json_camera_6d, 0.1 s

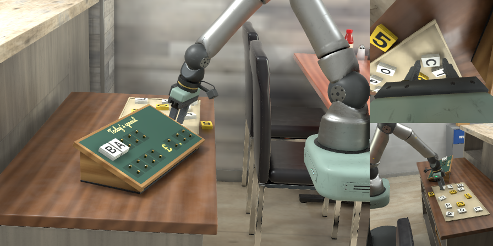R -29 -2 1894, -30 86 42, -47 25 -85, 55. Camera 590, 3 -95 -30
{"arm": {"position": [-0.029, -0.002, 1.894], "rotation": [0.832, 0.448, -0.326, -0.466, 0.249, -0.849], "gripper": 0.055}}

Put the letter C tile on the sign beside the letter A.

{"arm": {"position": [-0.029, 0.003, 1.897], "rotation": [0.832, 0.450, -0.325, -0.466, 0.249, -0.849], "gripper": 0.055}}
